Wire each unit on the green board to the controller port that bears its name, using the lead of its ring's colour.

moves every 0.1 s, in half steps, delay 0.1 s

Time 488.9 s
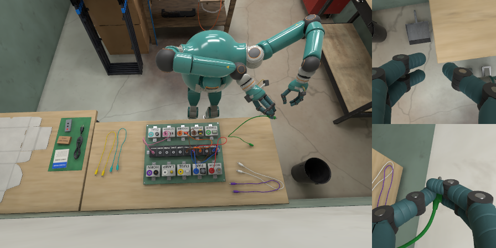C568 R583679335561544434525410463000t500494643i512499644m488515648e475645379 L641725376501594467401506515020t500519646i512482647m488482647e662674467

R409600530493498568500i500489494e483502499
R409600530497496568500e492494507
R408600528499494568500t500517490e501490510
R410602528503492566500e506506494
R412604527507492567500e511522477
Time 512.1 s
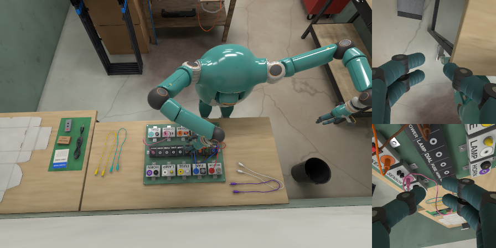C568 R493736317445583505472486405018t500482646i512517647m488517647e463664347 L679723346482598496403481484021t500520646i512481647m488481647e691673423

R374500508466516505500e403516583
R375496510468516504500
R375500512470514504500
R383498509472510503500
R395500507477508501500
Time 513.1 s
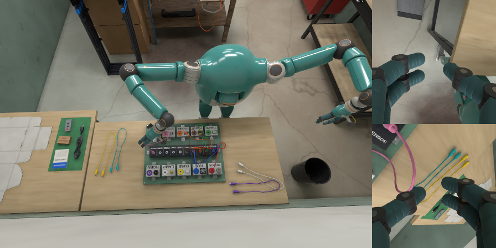C568 R436736320440577478455445430018t500482646i512517647m488517647e425679390 L679723346482598495403481484021t500520646i512481647m488481647e691674423

hold
hold
hold
L499500498
L497502492498504501500
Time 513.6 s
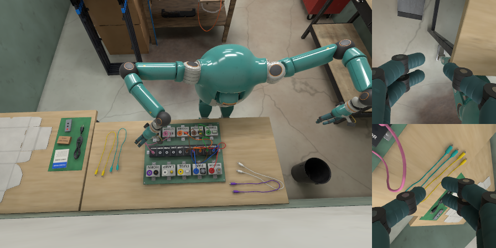C568 R433736320440576476455443431018t500482646i512517647m488517647e424680393 L679723346482598496403481484021t500520646i512481647m488481647e691674423

L494504483496512501500
L488506470495518504500
L481508456491524505500
L475510443487532504500
L466514435485538505500
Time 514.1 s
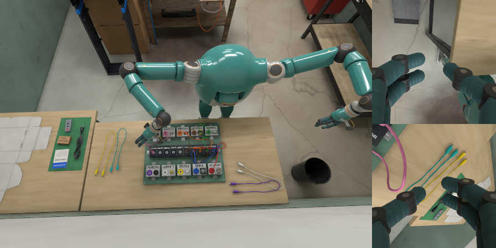C568 R433736321440576476455443431018t500482646i512517647m488517647e424680393 L676724339478597494402478497021t500520646i512481647m488481647e693675417

L459518425484542508500
L450520418480548509500
L440524413476552510500
L428526410474554511500
L419528409472556511500
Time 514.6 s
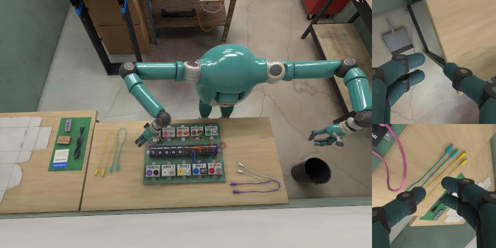C568 R433736320440576476455443431018t500482646i512517647m488517647e424680393 L664730318468594489413475542021t500520646i512481647m488481647e694682398

L411530409468558513500
L401532410466558513500
L395532417466554513500
L386534424465554514500
L383536431463552516500e454548425
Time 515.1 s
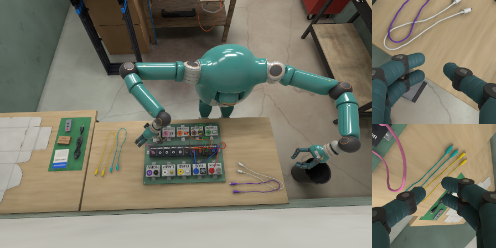C568 R433736320440576476455443431018t500482646i512517647m488517647e424680393 L641737295452586486447484583022t500520646i512481647m488481647e688695372

L383532440463548516500
L384530448465544514500
L385532458467540515500
L392528466467536515500
L398526472469530514500e450538462
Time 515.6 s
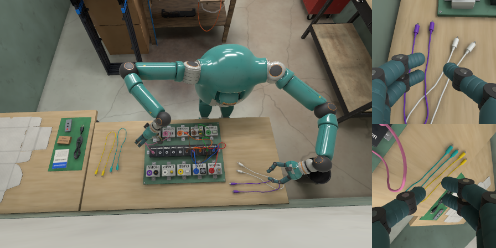C568 R433736321440576476455443431018t500482646i512517647m488517647e424680393 L608746278434574487492510599022t500520646i512481647m488481647e673710353

L407522480472526511500
L417518485476522510500
L429518490480518509500
L443514493484514508500
L459508497489510506500
